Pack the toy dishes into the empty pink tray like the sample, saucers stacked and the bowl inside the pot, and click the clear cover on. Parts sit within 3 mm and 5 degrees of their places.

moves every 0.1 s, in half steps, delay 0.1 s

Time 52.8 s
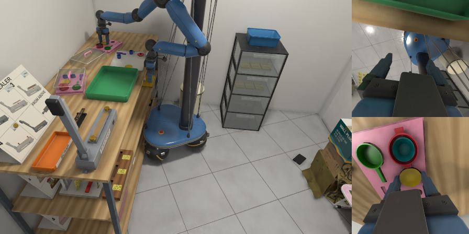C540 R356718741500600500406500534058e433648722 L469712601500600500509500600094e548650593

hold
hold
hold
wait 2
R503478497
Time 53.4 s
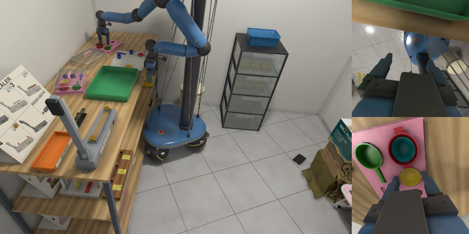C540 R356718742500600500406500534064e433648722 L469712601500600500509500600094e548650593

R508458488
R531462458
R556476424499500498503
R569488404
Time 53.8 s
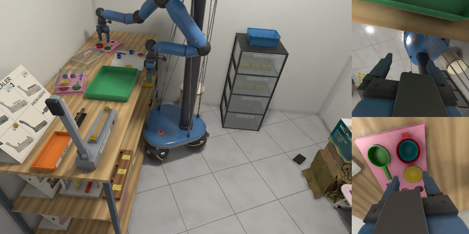C540 R359711737499600500406499534064e438652720 L468712601500600500509500600094e548650593

R574496400500500500504
R576500399
R575502397499500498505
R573502398
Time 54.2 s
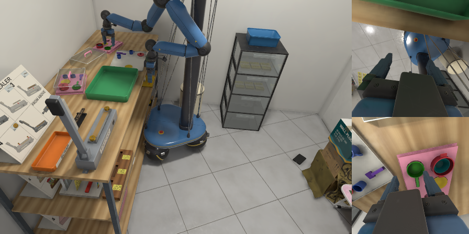C540 R375709716499600500406499534068e454664710 L469712601500600500509500600094e548650593

R574502400
R574502400
R575500397
R575500397
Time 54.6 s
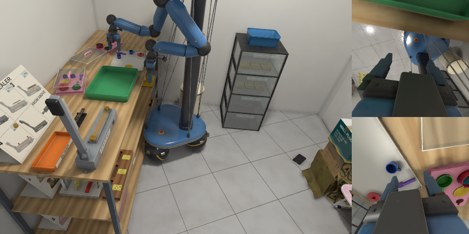C540 R393710690499600501406499534069e471671702 L469712601500600500509500600094e548650593

R574502400
R574502400
R573500398
R572500400
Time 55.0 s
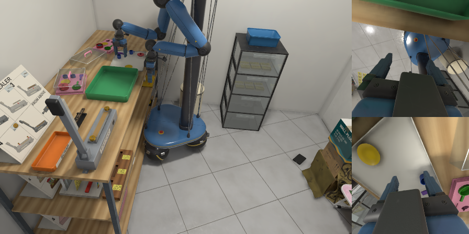C540 R409710668500600501406499534069e480673699 L469712601500600500509500600094e548650593

R568500406
R554502429
R535500454
R516500476
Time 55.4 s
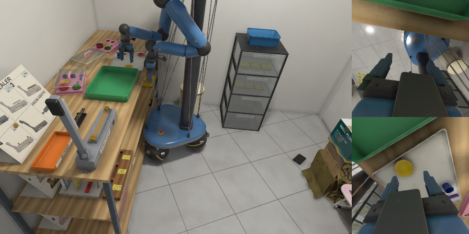C540 R420710651499600501406499534069e482673696 L469712601500600500509500600094e548650593

R505500491
hold
R500500500
R500502500
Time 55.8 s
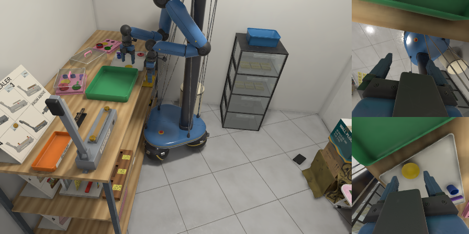C540 R423710648500600500406500534069e483673696 L469712601500600500509500600094e548650593

R500514500
R500528500500498500500
R500534500
R500532500
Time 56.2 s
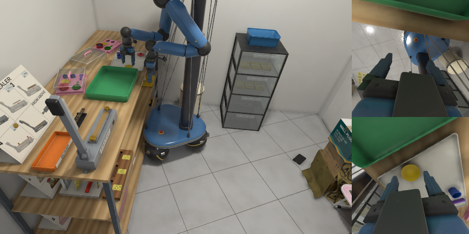C540 R423715648500600500406500534069e483673697 L469712601500600500509500600094e548650593

R500526500
R500518500
R500510500
hold
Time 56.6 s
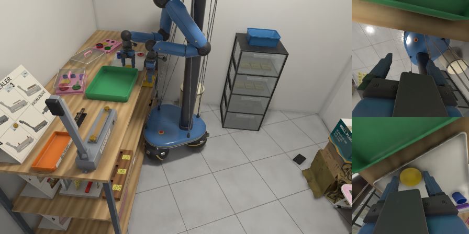C540 R423719648500600500406500533069e484673697 L469712601500600500509500600094e548650593

hold
R500500500500500500483
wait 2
R500498500
hold
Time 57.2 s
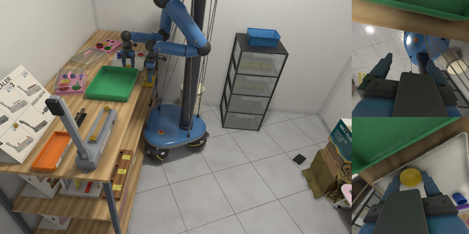C540 R423719648500600500406500533058e484673697 L469712601500600500509500600094e548650593

hold
hold
hold
R498476505
R489454515
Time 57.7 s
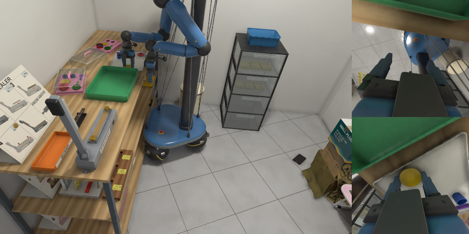C540 R422717648500600500406500533057e484673697 L469712601500600500509500600094e548650593

R468454545
R446462575
R431478592
R427494598
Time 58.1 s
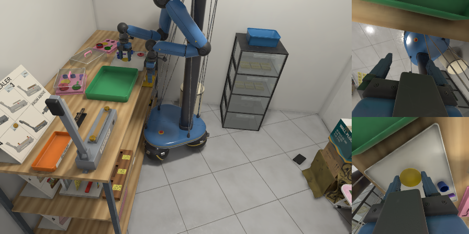C540 R412709663500600499406500533057e480673698 L469712601500600500509500600094e548650593

R427500602
R427500602
R428500600
R426500600
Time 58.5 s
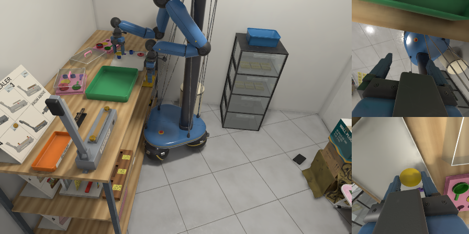C540 R398709683501600499406501533057e474672701 L469712601500600500509500600094e548650593

R426500600
R426500600
R426500600
R426500600
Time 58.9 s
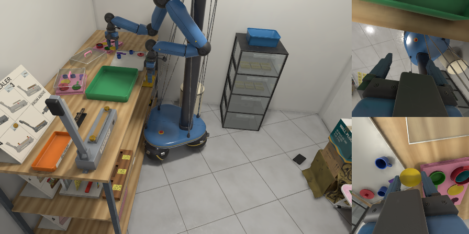C540 R380709708501600499406501533057e458667707 L469712601500600500509500600094e548650593

R426500600
R426500600
R427500598
R432498594
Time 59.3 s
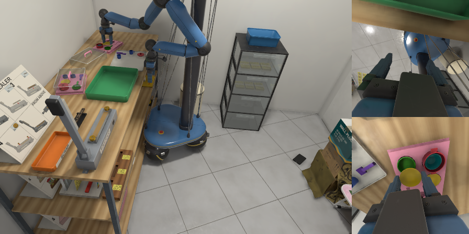C540 R366709727501600500406501533057e446660714 L469712601500600500509500600094e548650593

R449498572
R466498546
R483500522
hold
